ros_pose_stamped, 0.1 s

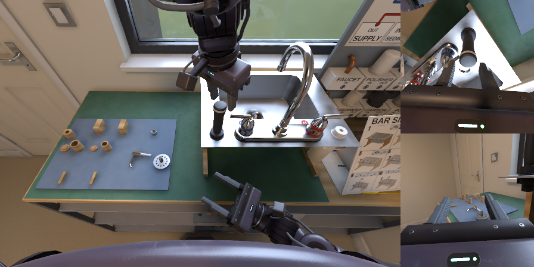R 290 -35 184, 46 86 19, 88 -47 0, 66. L 447 -57 359, 17 -17 -97, 71 71 1, 45. Base. Head 0 53. Camera 128 -2 646, 60 0 -80, 0 -100 0
right_pose: {position: {x: 0.2900, y: -0.0346, z: 0.1840}, orientation: {x: -0.544, y: -0.326, z: -0.663, w: 0.397}}
right_gripper: {position: 0.0659}
left_pose: {position: {x: 0.4471, y: -0.0572, z: 0.3586}, orientation: {x: 0.380, y: 0.917, z: -0.044, w: 0.114}}
left_gripper: {position: 0.0453}
base: {forward: 0.0000, left: 0.0000, turn_left: 0.000}
head: {pan: 0.001, tilt: 0.925}

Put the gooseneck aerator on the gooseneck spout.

right_pose: {position: {x: 0.2895, y: -0.0345, z: 0.1841}, orientation: {x: -0.544, y: -0.327, z: -0.663, w: 0.396}}
left_pose: {position: {x: 0.4529, y: -0.0470, z: 0.3878}, orientation: {x: 0.386, y: 0.910, z: -0.058, w: 0.137}}
left_gripper: {position: 0.0383}
base: {forward: 0.0000, left: -0.0001, turn_left: 0.000}
